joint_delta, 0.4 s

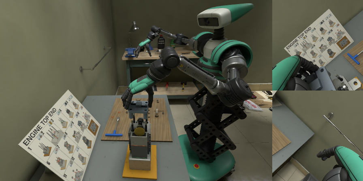R joints 92 68 -67 113 76 -78 35, 508 -245 321, 0 1 -100, 98 17 1, 96, tips 15 -13 123, 23 104 125, 6 106 125, -10 40 66, -22 39 59. L joints 56 67 -13 76 73 -87 -12, 526 528 321, 1 -4 -100, -100 10 -1, 71, tips 15 -7 124, 21 -93 128, 4 -91 125, -12 -91 121, -28 -92 108. Torso joints 279. Base. Camera 504 1062 646, 5 -89 -44, -100 -4 -4

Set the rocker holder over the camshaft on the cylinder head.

Rt500500500i500501500r500500500l501500499 L419521525565515537544485t501456490i500514501m501515498r500507500l500500500
